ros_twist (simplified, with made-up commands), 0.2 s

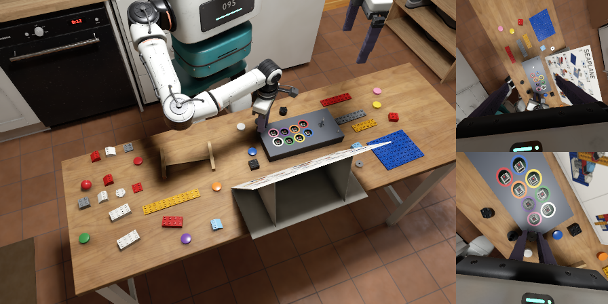R 366 -4 64, 1 0 -100, 51 -86 0, 26. L 480 199 413, 0 0 -100, 86 -50 0, 128. Base. Camera 928 -543 1046, -46 31 -83, 57 82 -1

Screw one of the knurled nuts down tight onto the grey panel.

right_twist: {linear: {x: 0.000, y: 0.000, z: 0.000}, angular: {x: 0.00, y: -0.01, z: -1.99}}
right_gripper: {position: 0.000}
left_twist: {linear: {x: 0.000, y: 0.000, z: 0.000}, angular: {x: 0.00, y: 0.00, z: 0.00}}
left_gripper: {position: 0.128}
cmd_vel: {linear: {x: 0.000, y: 0.000}, angular: {z: 0.00}}
